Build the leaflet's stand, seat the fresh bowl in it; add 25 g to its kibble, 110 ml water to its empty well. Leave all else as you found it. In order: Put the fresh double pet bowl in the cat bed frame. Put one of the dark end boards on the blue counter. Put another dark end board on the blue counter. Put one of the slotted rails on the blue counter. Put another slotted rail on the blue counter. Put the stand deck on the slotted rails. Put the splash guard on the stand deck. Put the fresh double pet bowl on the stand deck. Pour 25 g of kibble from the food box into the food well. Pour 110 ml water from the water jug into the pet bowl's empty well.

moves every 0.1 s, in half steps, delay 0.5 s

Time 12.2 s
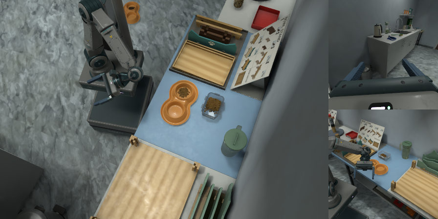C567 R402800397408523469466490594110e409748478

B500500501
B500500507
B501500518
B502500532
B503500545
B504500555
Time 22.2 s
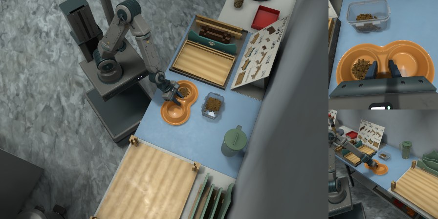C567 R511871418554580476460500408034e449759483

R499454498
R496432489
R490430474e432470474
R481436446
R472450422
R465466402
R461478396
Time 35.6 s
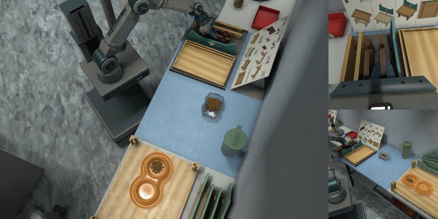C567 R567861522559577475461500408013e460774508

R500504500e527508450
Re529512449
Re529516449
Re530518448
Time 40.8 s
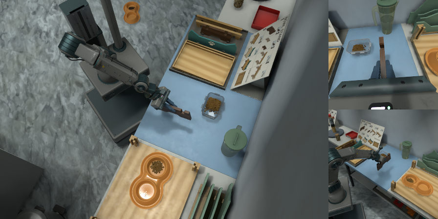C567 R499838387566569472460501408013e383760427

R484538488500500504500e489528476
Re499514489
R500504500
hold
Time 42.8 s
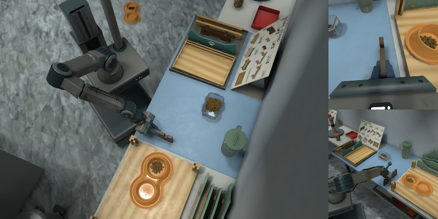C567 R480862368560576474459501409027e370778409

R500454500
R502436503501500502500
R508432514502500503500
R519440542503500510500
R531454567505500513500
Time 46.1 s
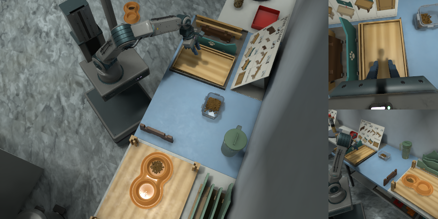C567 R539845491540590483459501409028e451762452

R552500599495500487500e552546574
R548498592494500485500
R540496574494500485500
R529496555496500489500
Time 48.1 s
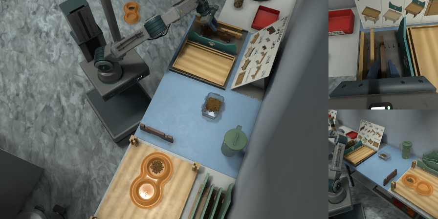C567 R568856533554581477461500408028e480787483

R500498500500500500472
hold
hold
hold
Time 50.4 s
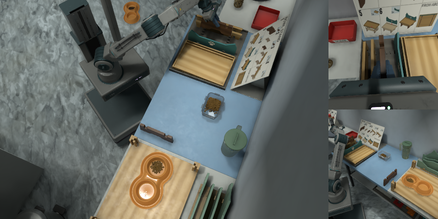C567 R567838526554581477461500408013e474778477

R438504399
R438506399
R438510399
R439510401
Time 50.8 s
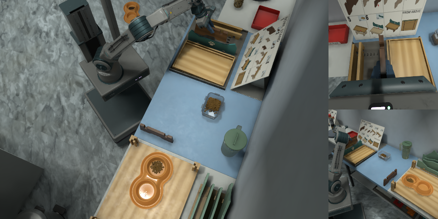C567 R556833507555580477461501408013e459766463

R439512401e415470489
R439514401e418474498
R439516401e421476511
R440516403e427478525
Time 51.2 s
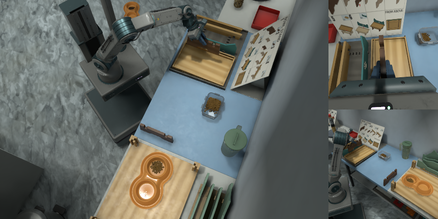C567 R544834487555580477461501408013e442756456

R440518403e435482532
R442518402e445486536
R446518409e457490538
R451516418e471492535
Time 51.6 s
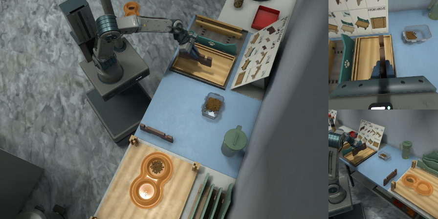C567 R532837467555581477461500408013e425751455

R455516425e479494524
R454516427
R454520427e477502467
R451524422e471506441
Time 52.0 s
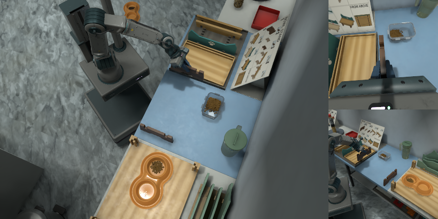C567 R520841448555581477461500408013e413747462

R451530418501500502500e473510433
R458536430
R472538454
R485528478
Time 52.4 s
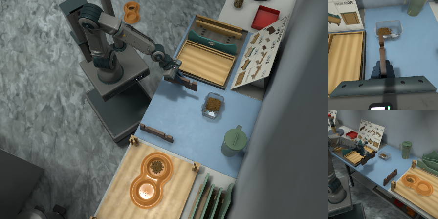C567 R511845434555581477461500408013e409747463

R495512491
R499502498
hold
hold
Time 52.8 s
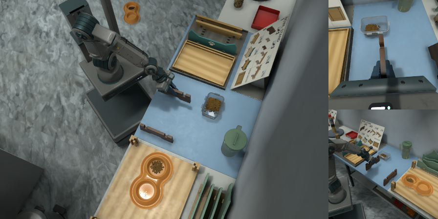C567 R503851420554581478461500408013e406748453

hold
hold
R502500499
hold
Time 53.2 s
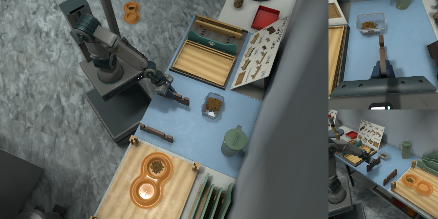C567 R503853419554581477461500408013e407748453

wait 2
R496516498499502498500
R494530497
R496530500499502498500
R497522499
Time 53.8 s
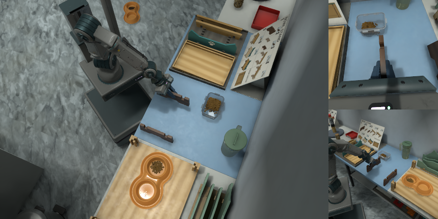C567 R503853419554581477461500408013e407749452

R498518501
R500518500
R500518500
R500518500500500500500
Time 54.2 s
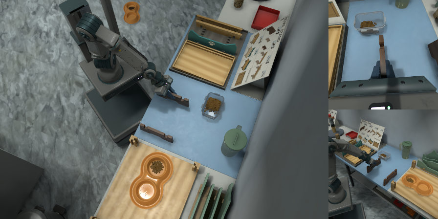C567 R502857419554581477460500408013e412748455

R498512501
hold
hold
hold
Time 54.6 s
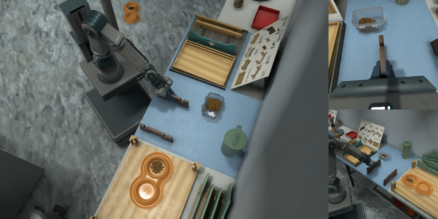C567 R502861419554580476460500409013e417749458

R502502499500500500515
hold
hold
hold
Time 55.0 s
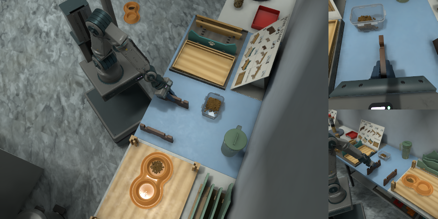C567 R502863419554581476460500409013e419749459

hold
R498496501
R498492501
R498484501e472498484
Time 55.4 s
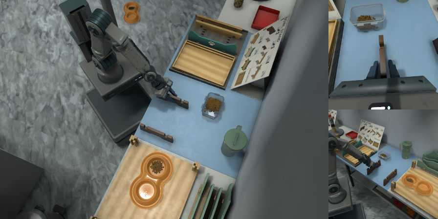C567 R502863419554581476460500409028e420749459

R500482500e468500477
R501480497e466500473
R499480498
R500478500
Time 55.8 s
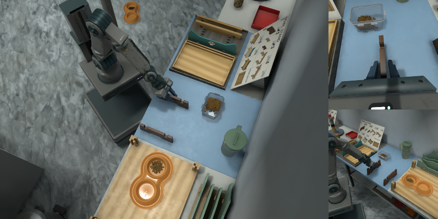C567 R502862419554581476460500409028e419749459

R503470505501500502500
R506460510502500503500
R508458518503500505500e466500489
R519466545505500509500
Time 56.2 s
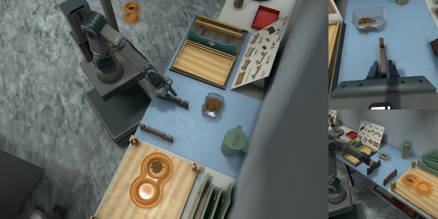C567 R502859418554581476460500409028e413749455

R534478575507500512500
R544488597506498515500
R546494600506498515500
R548498604505500513500
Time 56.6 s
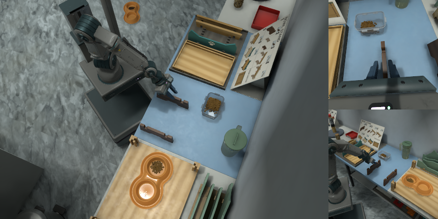C567 R503852420552582477459500409028e405749452

R550502603506500510500
R550504603504500507500
R549504601503500505500
R550504603502500503500
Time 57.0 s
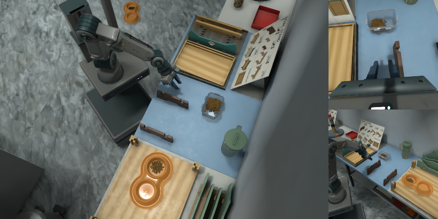C567 R510849437545587480460500408028e410749453

R551504602502500503500
R551506602
R550506603
R550506603499498498500
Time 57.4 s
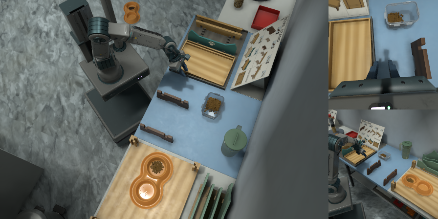C567 R520849458539590483459500409028e423751450

R550504600
R550506600500500496500
R551506602499500494500
R551504602498498492500
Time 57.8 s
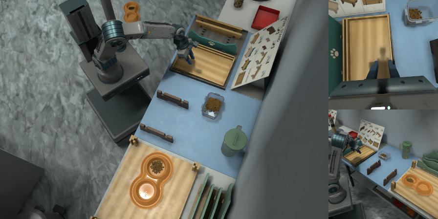C567 R531850481537591483459500409028e439756450

R553504601496498493500
R552504599497500490500
R551504602496500489500
R550504600495500487500
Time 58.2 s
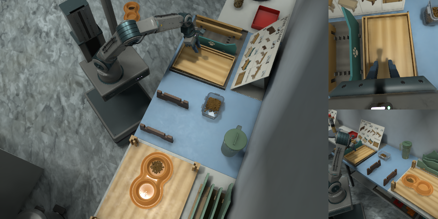C567 R540851498539590483459500409028e454763457

R552504599494500485500
R553502597492500482500e543552579
R551500593491498480500
R541500576494498481500
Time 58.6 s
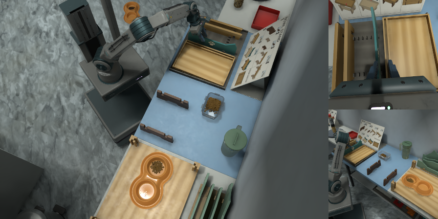C567 R550852518544587481460500408028e467771470

R532498556496500484500
R517496530497500490500
hold
hold
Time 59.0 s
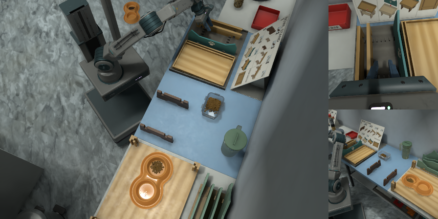C567 R560853538553581476460499408028e476782486

hold
hold
R512514493
R523530487
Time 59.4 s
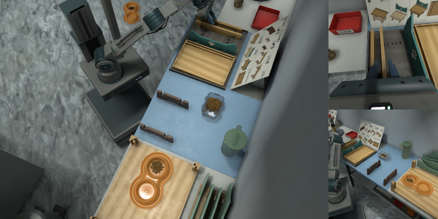C567 R565853546559576474460500408028e477786494

R529542486503498501500
R528540489
R527536487
R525538488
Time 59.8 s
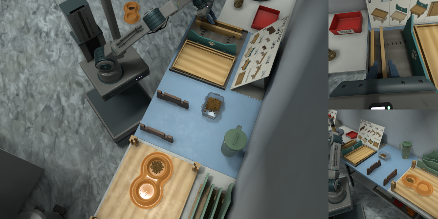C567 R565853545559576474460500408028e477786493

R524536489
R520530491
R513518495
R505508497
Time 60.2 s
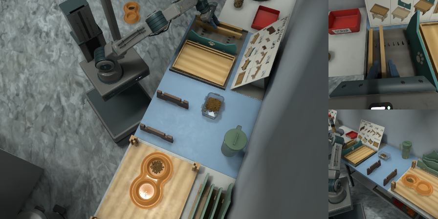C567 R571861543559577476461501408028e481791493

hold
hold
R498500501500500500472
R498498501
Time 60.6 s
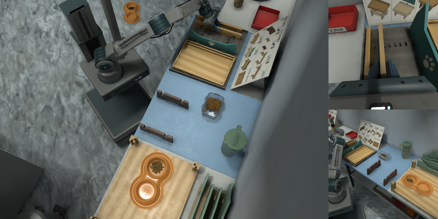C567 R575868541559577476461501408028e483796493

hold
hold
hold
hold
hold
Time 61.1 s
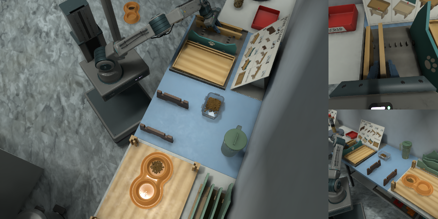C567 R575868541559577476461501408013e484796493

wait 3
R497474499
R497448499
R497424499
R498418497e486476492
R496416489e485472486
R488418475500502500500
R479420452500510500500
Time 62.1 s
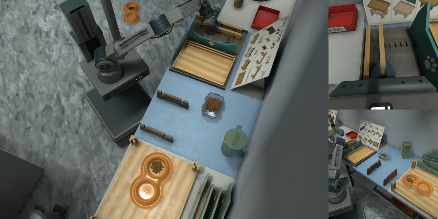C567 R575863541559577476461501408013e482794493

R468424431500518500500
R460438410500526500500
R451454399500530500500
R449470391498532501500
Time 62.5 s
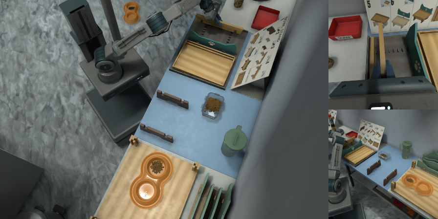C567 R574849539559577476461501408013e479788490

R447480387498534501500e459456452
R446488386501536502500
R446492386501536502500
R445496387500534500500
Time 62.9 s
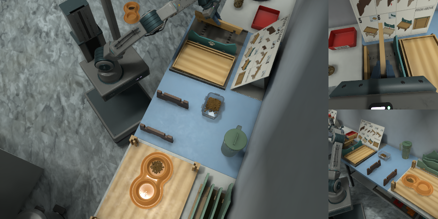C567 R567835522555577467447501415013e471776482

R445500387498534501500
R445502387498534501500
R446504388501534502500
R446506388501534502500
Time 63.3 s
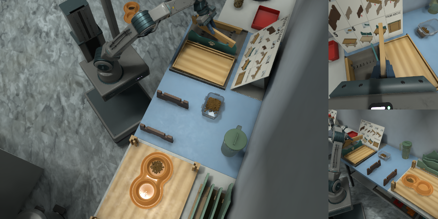C567 R558832503547577457431501428013e462767473

R446506390501534502500
R445508391500534500500
R445510391498534501500
R445510391498534501500
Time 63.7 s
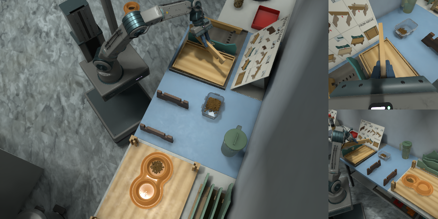C567 R547832481535577447416501445013e453761467

R445510391500534500500
R443510392500534500500
R443510392500532500500e481496471
R446512393501532502500
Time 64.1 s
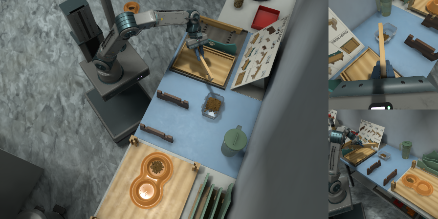C567 R536834458522577440406501466013e446757462

R446514393500534500500
R446514393500534500500
R446514393498532501500
R444514394498532501500
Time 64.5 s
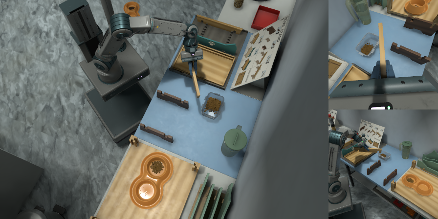C567 R525836437507577437401501489013e441756458

R445516396500534500500
R447518399500532500500
R450522404500530500500
R463524427500520500500
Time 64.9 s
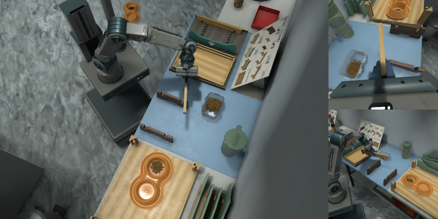C567 R513839412491577437401500515013e439756452

R477526451
R490518478
hold
hold
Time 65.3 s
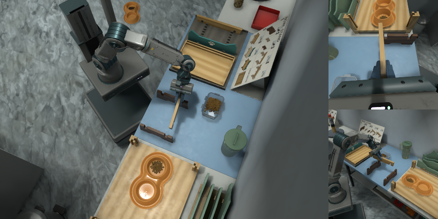C567 R504843394478577440406500534013e439758445

hold
hold
hold
hold
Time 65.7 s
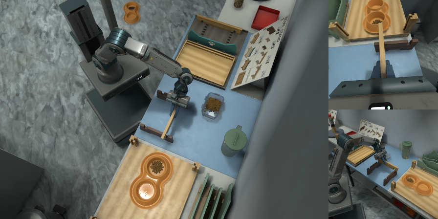C567 R499847385475577442408500540013e440760442

R500500500
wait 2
R504516500497502502500
R507530501
R507542501497502502500
R500538500
R498534501
R500524500
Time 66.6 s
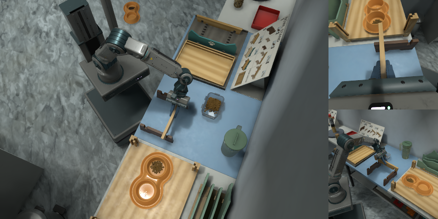C567 R500849386474576441409500541013e441760442

R500520500
R500520500
R500520500
R500518500
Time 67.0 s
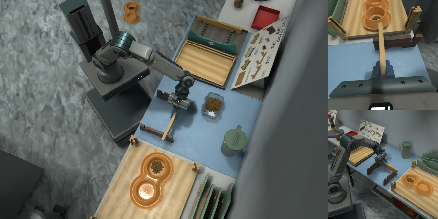C567 R500856386473576441409500541013e445763440

R500518500
R500518500
R500512500
hold
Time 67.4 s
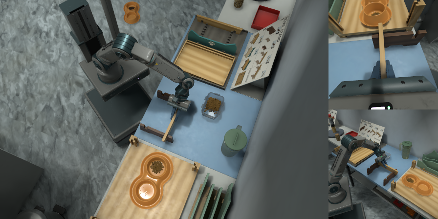C567 R501860386473576441409500541013e447765439

hold
R500506500498500501515
hold
hold
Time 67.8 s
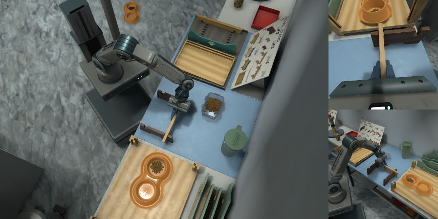C567 R501862385473576441409500541013e448765438

hold
R498486501
R500464500
R501444506
R504434516
